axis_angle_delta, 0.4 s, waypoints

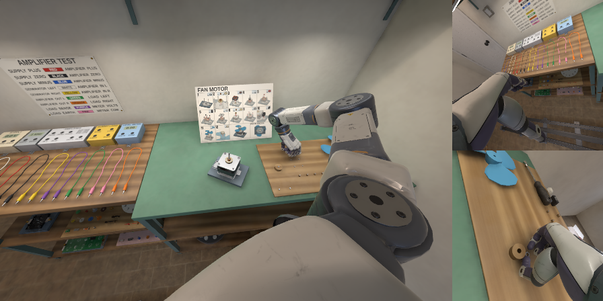R 360 -643 4, 0 0 -100, -97 -23 0, 6, tips 17 32 107, 18 62 108, 6 44 74, -10 41 66, -22 39 60. L 380 401 386, 0 0 -100, -100 0 0, 96, tips 15 12 123, 21 -106 124, 4 -106 125, -13 -107 122, -28 -104 102. Base. Camera 114 -47 611, 55 -40 -73, -59 -81 0

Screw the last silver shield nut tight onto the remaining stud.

right position: 0.1 0.0 -0.1; rotation: 0.67 -0.63 0.39 0.1; gripper: 0.0; thumb: 0.0 0.1 0.0; index: 0.1 -0.7 0.0; middle: 0.0 0.0 0.0; ring: 0.0 0.0 0.0; little: 0.0 0.0 0.0
left position: 0.0 0.0 0.0
base: 0.0 0.0 0.0
